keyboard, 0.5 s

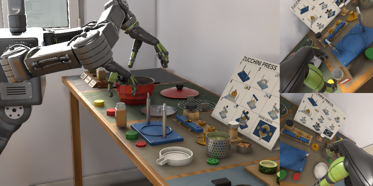R 24 307 1494, 0 100 0, 99 0 15, 96, tips 15 -12 123, 21 106 124, 4 106 125, -13 107 122, -28 104 102. L -76 472 1707, 0 100 1, -99 1 -16, 73, tips 15 -3 124, 24 -91 125, 6 -91 125, -10 -40 66, -22 -39 60. Base. Camera 611, 0 27 96, 100 1 0

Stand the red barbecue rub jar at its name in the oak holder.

L> a2 f9 s6
